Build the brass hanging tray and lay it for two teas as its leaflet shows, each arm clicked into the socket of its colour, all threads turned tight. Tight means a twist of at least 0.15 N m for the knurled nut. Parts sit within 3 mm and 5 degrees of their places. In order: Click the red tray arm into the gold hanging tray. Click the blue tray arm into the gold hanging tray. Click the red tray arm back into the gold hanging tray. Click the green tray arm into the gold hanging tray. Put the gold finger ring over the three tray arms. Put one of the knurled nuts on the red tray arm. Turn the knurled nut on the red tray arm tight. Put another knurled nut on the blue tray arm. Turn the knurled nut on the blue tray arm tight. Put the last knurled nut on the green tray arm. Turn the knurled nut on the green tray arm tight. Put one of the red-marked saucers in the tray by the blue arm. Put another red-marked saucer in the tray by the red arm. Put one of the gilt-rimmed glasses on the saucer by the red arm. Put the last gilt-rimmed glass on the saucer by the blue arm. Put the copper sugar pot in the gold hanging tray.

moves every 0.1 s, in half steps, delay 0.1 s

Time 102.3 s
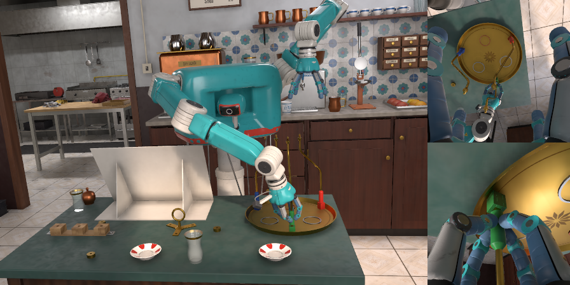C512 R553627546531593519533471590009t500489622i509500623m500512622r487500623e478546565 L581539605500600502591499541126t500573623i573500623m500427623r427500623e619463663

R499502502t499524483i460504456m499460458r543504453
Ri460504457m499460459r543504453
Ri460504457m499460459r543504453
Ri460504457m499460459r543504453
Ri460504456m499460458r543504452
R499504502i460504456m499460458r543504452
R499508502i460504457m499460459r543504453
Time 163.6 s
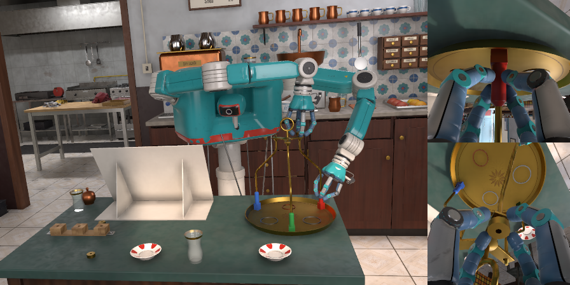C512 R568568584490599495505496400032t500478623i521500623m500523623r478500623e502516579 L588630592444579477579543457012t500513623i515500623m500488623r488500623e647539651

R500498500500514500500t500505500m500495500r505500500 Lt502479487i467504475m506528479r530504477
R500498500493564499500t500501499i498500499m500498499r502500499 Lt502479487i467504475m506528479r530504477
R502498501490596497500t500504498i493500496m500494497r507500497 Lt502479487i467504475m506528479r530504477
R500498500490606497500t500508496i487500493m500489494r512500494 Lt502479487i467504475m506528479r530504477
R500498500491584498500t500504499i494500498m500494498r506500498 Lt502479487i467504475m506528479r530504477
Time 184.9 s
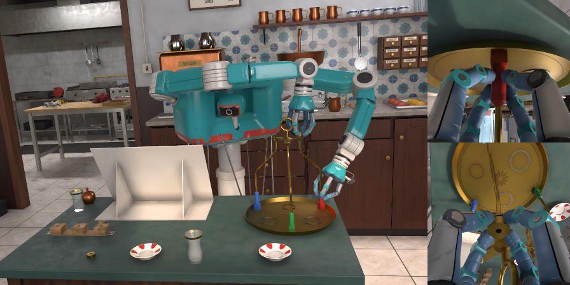C512 R569568583490599496442491419020t500483622i516500622m500517623r483500622e502516579 L589630591444579477579543457012t500513623i515500622m500488623r488500623e647539651

R502498501507418504500t500496500i504500500m500504500r496500500 Lt502479487i468508476m510525483r527508480
R500498500510398503500t500496500i504500500r496500500 Lt502479487i468508476m510525483r527508480
R500498500510400503500t500504500i497500500m500496500r504500500 Lt502479487i468508476m510525483r527508480
R498498499506436502500t500503499i495500498m500494498r505500498 Lt502479487i468508476m510524483r527508480
R500498500502484501500t500502500i497500500m500497500r502500500 Lt502479487i468508476m510524483r527508480
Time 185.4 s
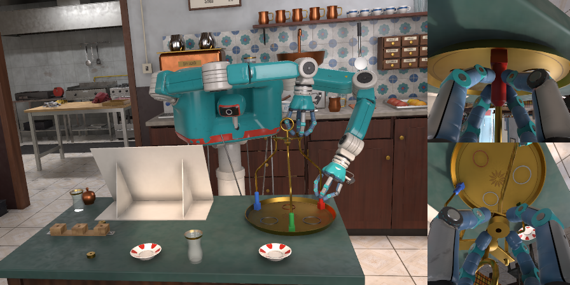C512 R569568584490599496505496400028t500480623i520500623m500520623r479500623e502517579 L589630591444579477579543457012t500513623i515500622m500488623r488500623e647539651

R500498500496542499500i498500499m500498499r502500499 Lt502479487i468508476m510524483r527508480
R502498501491584498500t500504499i494500498m500493497r506500498 Lt502479487i468508476m510524483r527508480
R500498500490602497500t500508497i489500495m500488494r512500495 Lt502479487i468508476m510524483r527508480
R500498500490600497500t500507497 Lt502479487i468508476m510524483r527508480
R499498502494562498500t500503498i494500497m500493497r507500497 Lt502479487i468508476m510524483r527508480
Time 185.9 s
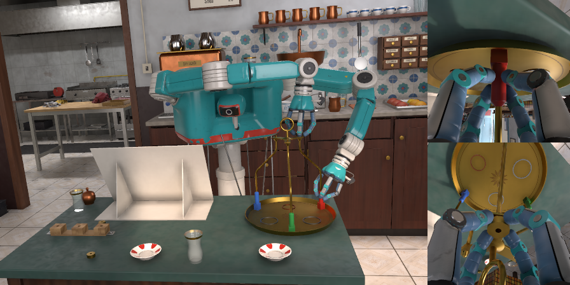C512 R569568583490599496466493406021t500483622i516500622m500517623r482500622e502516579 L589630591444579477579543457012t500513623i515500622m500488623r488500623e647539651

R500498503498514499500t500498500i501500499m500500499r500500499 Lt502479487i468508476m510524483r527508480
R502498501504460501500t500494501i506500501m500505501r495500501 Lt502479487i468508476m510524483r527508480
R502496501507418504500i506500501m500506501r494500501 Lt502479487i468508476m510524483r527508480
R500498500510398503500m500505501 Lt502479487i468508476m510524483r527508480
R500498500510400503500t500504500i497500500m500496500r503500500 Lt502479487i468508476m510524483r527508480
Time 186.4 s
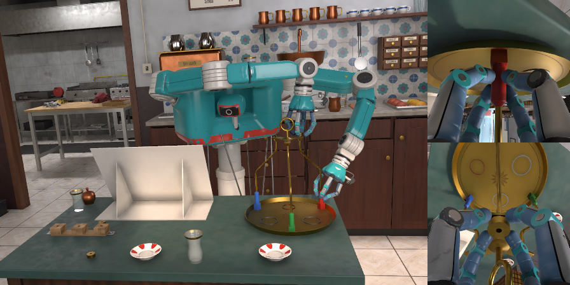C512 R569568584490599496468493405028t500479623i520500623m500520623r479500623e502516579 L589630591444579477579543457012t500513623i515500622m500488623r488500623e647539651

R500498500506438502500m500495500r504500500 Lt502479487i468508476m510524483r527508480
R502498501502486501500i495500500 Lt502479487i468508476m510524483r527508480
R500498500496540499500i498500500m500498500r502500500 Lt502479487i468508476m510524483r527508480
R500498500491582498500t500503499i495500498m500494497r505500498 Lt502479487i468508476m510524483r527508480
R500498500490602497500t500506497i490500495m500488494r511500495 Lt502479487i468508476m510524483r527508479
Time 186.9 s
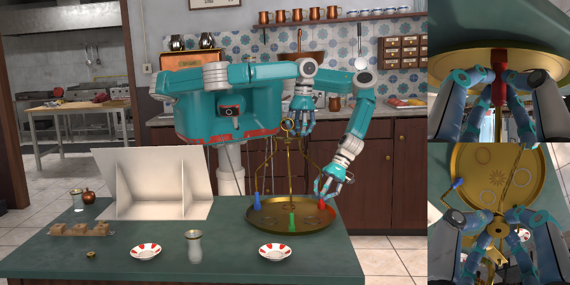C512 R569568584489599496502496400023t500482623i518500623m500519624r481500623e502516579 L589630591444579477579543457012t500513623i515500622m500488623r488500623e647539651

R502498501490600497500t500506497i490500495 Lt502479487i468508476m510524483r527508480
R502498501494564498500t500503498i495500497m500493497r506500497e500502500 Lt502479487i468508476m510524483r527508480
R502496501498516499500t500497500i502500500m500501499r499500500 Lt502479487i468508476m510524483r527508480
R500496503504458501500t500494501i506500501m500505501r495500501 L500506503t502479487i468508476m510524483r527508480
R500498503509416502500t500494501i507500501m500506500r494500501 Lt502479487i468508476m510524483r527508480
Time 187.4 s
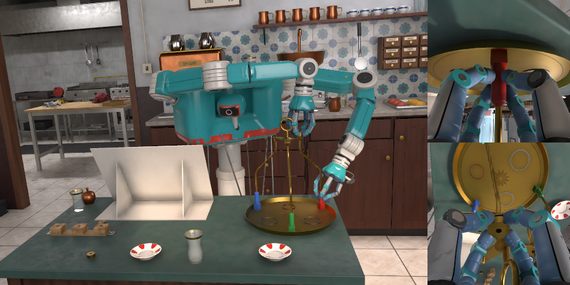C512 R569568583490599496442491419021t500483622i517500622m500517623r483500622e502516579 L589630591444579477579543457012t500513623i515500622m500488623r488500623e647539651

R500498500510398503500m500505501r495500501 Lt502479487i468508476m510524483r527508480
R500498500510400503500t500503501i497500501m500497501r504500501 Lt502479487i468508476m510524483r527508480
R500498500506438502500i496500500m500496500r505500500 L500508503t502479487i468508476m510524483r527508480
R500498500500486500500t500505500i495500500m500494500r506500500 Lt502479487i468508476m510524483r527508480
R500498500496540499500i497500499m500496499r504500499 Lt502479487i468508476m510524483r527508480
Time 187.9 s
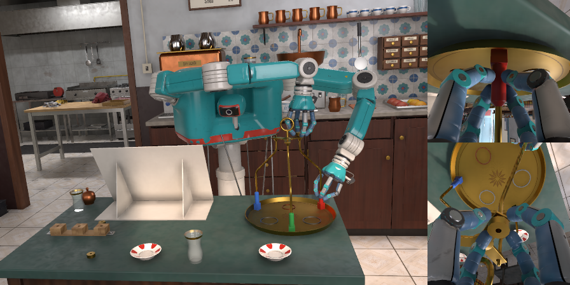C512 R569568584490599496514498401026t500481623i520500623m500520624r481500624e502517579 L589630591444579477579543457012t500513623i515500622m500488623r488500623e647539651

R500498500491582498500t500505497i492500496m500491496r509500496 Lt502479487i468508476m510524483r527508480
R502498501490604497500t500509496i487500494m500486493r514500493 Lt502479487i468508476m510524483r527508480
R502498501490600497500t500507496i489500495m500488494r512500494 Lt502479487i468508476m510524483r527508480
R502496501494564498500t500506497m500489495 Lt502479487i468508476m510524483r527508480
Ri491500496 Lt502479487i468508476m510524483r527508480
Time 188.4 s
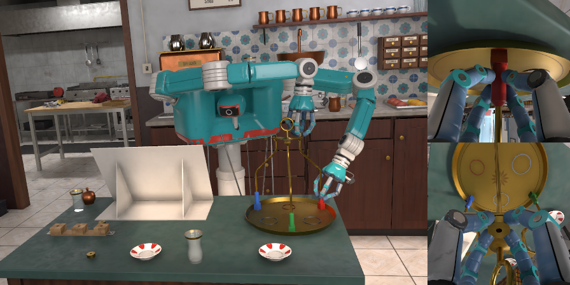C512 R568568584490599496449491414019t500484622i516500622m500517623r484500623e502516579 L589630591444579477579543457012t500513623i515500622m500488623r488500623e647539651

R502496501498504499500 L500506503t502479487i468508476m510524483r527508480
Lt502479487i468508476m510524483r527508480
Lt502479487i468508476m510524483r527508480
Rt500505498m500490496r509500496 Lt502479487i468508476m510524483r527508480
Rt500502499i497500499m500497499r503500499 L500508503t502479487i468508476m510524483r527508480
R502496501502490501500t500499500i501500500m500501500r499500500 Lt502479487i468508476m510524483r527508480
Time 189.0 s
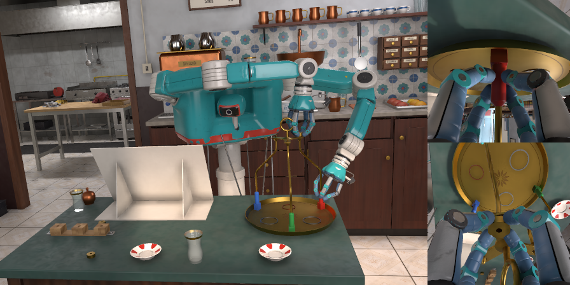C512 R569568583490599496440491420019t500484622i516500622m500517623r484500623e502516579 L589630591444579477579543457012t500513623i515500623m500488623r488500623e647539651

R502498501506454502500t500498500i502500500m500502500r498500500 Lt502479487i468508476m510524483r527508480
R500498500509418502500t500497500i503500500m500503500r497500500 Lt502479487i468508476m510524483r527508480
R500498500510398503500t500497500i503500500r497500500 Lt502479486i468508476m510524483r527508479
R500498500510400503500t500502501i498500501m500499500r503500500 Lt502479486i468508476m510524483r527508479
R500498500506438502500t500502500i496500499m500494498r505500498 Lt502479487i468508476m510524483r527508480
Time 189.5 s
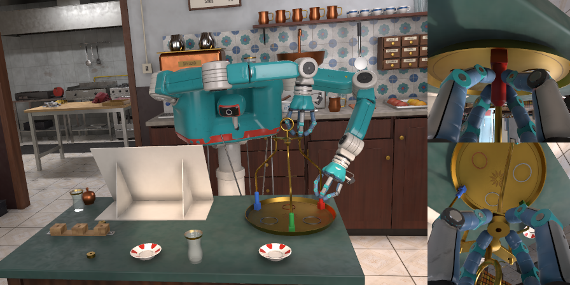C512 R569568584490599496497496400026t500481622i519500622m500520623r480500623e502516579 L589630591444579477579543457012t500513622i515500622m500488623r488500623e647539651

R500498500500486500500t500506497i490500496m500488495r511500495 Lt502479487i468508476m510524483r527508479
R500498500496540499500t500508496i488500494m500485493r514500493 Lt502479487i468508476m510524483r527508479
R500498500491582498500t500505497i492500496m500490495r511500495 Lt502479487i468508476m510524483r527508479
R502496501490604497500r510500496 Lt502479487i468508476m510524483r527508479
R502496501490600497500t500503499i494500498m500493497r507500497e500504500 Lt502479487i468508476m510524483r527508479
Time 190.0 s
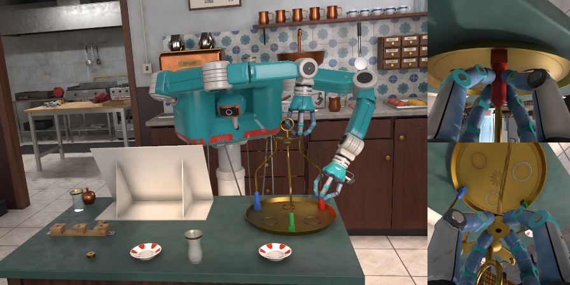C512 R569568583490599496475493403019t500484622i516500622m500517622r483500622e502516579 L589630591444579477579543457012t500513622i515500622m500488623r488500623e647539651

R502496501494562498500t500501500i498500499m500497499r503500499 Lt502479487i468508476m510524483r527508479
R502498501498516499500t500499500i501500500m500501500r499500500 Lt502479487i468508476m510524483r527508479
R500498500503460503500t500498500i502500500m500502500r498500500 Lt502479487i468508476m510524483r527508479
R500498500507416504500t500497500i503500500m500502500r497500500 Lt502479487i468508476m510524483r527508479
R502498501510398503500 Lt502479487i468508476m510524483r527508479
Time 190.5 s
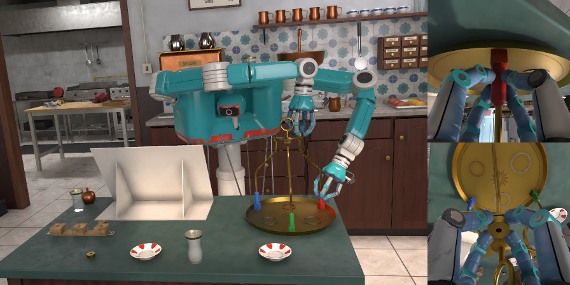C512 R569568583489599496460492409023t500482622i518500622m500519623r481500622e502517579 L589630591444579477579543457012t500513622i515500622m500488623r488500623e647539651

R500498500510400503500t500502501i498500501m500497500r503500501 Lt502479487i468508476m510524483r527508479
R500498500506438502500t500502501 Lt502479487i468508476m510524483r527508479
R500498500502486501500t500503501 Lt502479487i468508476m510524483r527508479
R500498500496540499500t500501499i498500498m500497498r503500498 Lt502479487i468508476m510524483r527508479
R500500500493582496500t500504497i493500496m500492496r508500495 Lt502479487i468509476m510524483r527508479
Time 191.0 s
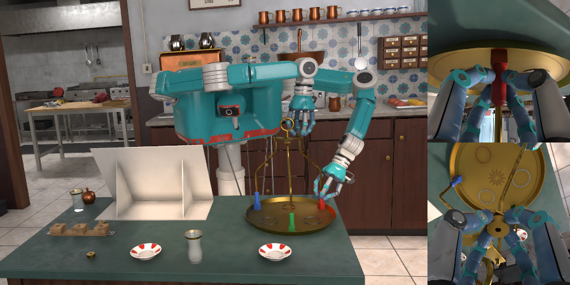C512 R569568583489599496509497401022t500483623i517500623m500518623r482500624e502517579 L589630591444579477579543457012t500513622i515500622m500488623r488500623e647539651

R500498500490604497500t500506497i490500495m500489495r511500494 Lt502479487i468509476m510524483r527508479
R502498501490600497500t500504498i493500497m500492497r508500497 Lt502479487i468509476m510524483r527508479
R502496501494562498500t500501500i498500500m500498500r502500500 Lt502479487i468509476m510524483r527508479
R500496503498514499500t500498501i502500501m500502500r498500501 Lt502479487i468509476m510524483r527508479
R502498501504460501500t500497501i503500501m500503500r497500501 Lt502479487i468509476m510524483r527508479
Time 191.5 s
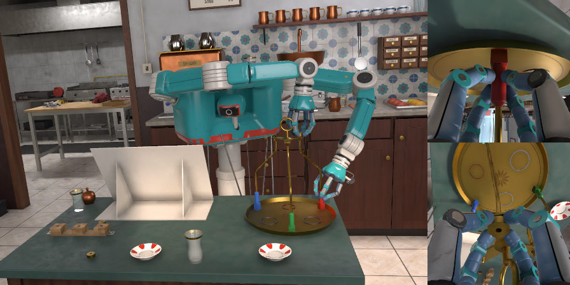C512 R569568583490599496442491419021t500483622i517500623m500517623r482500623e502516579 L589630591444579477579543457012t500513622i515500622m500488623r488500623e647539651

R502498501507418504500t500496500i504500500m500504500r496500500 Lt502479487i468509476m510524483r527508479
R500498500510398503500m500503500 Lt502479487i468509476m510524483r527508479
R500498500510400503500t500504500i497500500m500496500r504500499 Lt502479487i468509476m510524483r527508479
R498498499506438502500t500503499i495500498m500495498r506500498 Lt502479487i468509476m510524483r527508479
R500498500502486501500t500501500i498500500m500497500r503500500 Lt502479487i468509476m510524483r527508479
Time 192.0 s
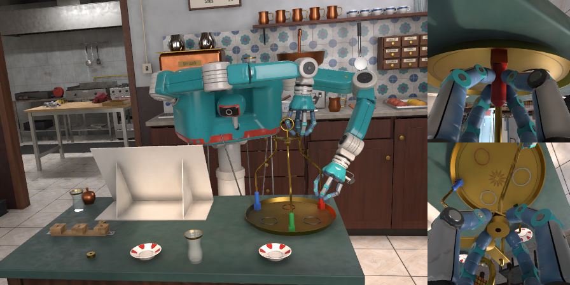C512 R569568584490599496511497401025t500482623i519500623m500519623r481500623e502517579 L589630591444579477579543457012t500513622i515500622m500488623r488500623e647539651

R500498500496540499500t500501500i498500499m500498499r502500499 Lt502479487i468509476m510524483r527508479
R502498501491582498500t500504498i494500497m500494497r507500497 Lt502479487i468509476m510524483r527508479
R500498500490602497500t500507497i489500495m500489495r511500495 Lt502479487i468509476m510524483r527508479
R500498500490600497500t500505498i492500497m500492497r508500497 Lt502479487i468509476m510524483r527508479
R502498501494564498500t500501500i498500499m500498499r502500499 Lt502479487i468509476m510524483r527508479
